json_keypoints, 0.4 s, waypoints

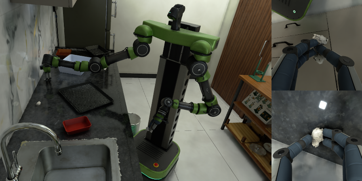R 510 -823 879, -7 -17 -98, 35 92 -19, 20, tips 0 -18 146, 12 19 146, -12 19 146. L 264 67 716, 18 -33 -93, 88 47 0, 0, tips 0 7 145, 12 -5 148, -12 -5 147. Base. Camera 1344 571 1709, -73 -46 -50, -58 81 11
{"right": {"points": [518.2, -802.0, 997.1, 503.0, -841.2, 883.0, 517.1, -804.6, 875.5], "thumb": [0.0, -17.8, 145.5], "index": [11.5, 19.3, 146.1], "middle": [-11.5, 19.1, 146.0]}, "left": {"points": [242.6, 106.3, 827.0, 272.5, 71.3, 715.7, 254.9, 61.8, 715.8], "thumb": [0.0, 6.8, 144.7], "index": [11.5, -4.7, 147.5], "middle": [-11.5, -5.4, 147.1]}, "base": [0.0, 0.0, 0.000]}

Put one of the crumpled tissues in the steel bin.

{"right": {"points": [518.1, -801.9, 995.9, 505.0, -835.0, 880.6, 514.3, -811.0, 875.6], "thumb": [0.0, -10.1, 145.6], "index": [11.5, 12.5, 146.8], "middle": [-11.5, 12.0, 146.8]}, "left": {"points": [242.5, 106.2, 827.1, 272.5, 71.2, 715.8, 254.9, 61.7, 715.9], "thumb": [0.0, -18.7, 129.7], "index": [11.5, 17.4, 134.6], "middle": [-11.5, 16.3, 135.1]}, "base": [0.2, -0.1, 0.000]}
